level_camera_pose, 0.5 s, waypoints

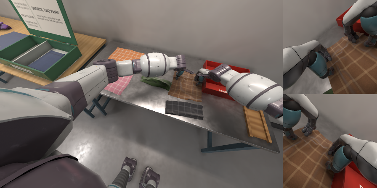R 467 651 541, 0 100 1, 22 -1 98, 31, tips 22 35 151, 30 84 153, 6 89 153. L 317 651 601, 1 100 0, -49 1 -87, 31, tips 22 -35 151, 30 -84 153, 6 -89 153. Base. Head 24 57. Camera 670, 0 84 54, 100 0 0
R617663385500600501522499598031t500500500i500500500m500500500 L579663400501600500451501413031t500500500i500500500m500500500 B500500500 E500500

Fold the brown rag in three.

R617663385500600501522499598017t500506501i500493500m500492499 L579663400501600501451502413021t500497500i500505500m500506500 E495499
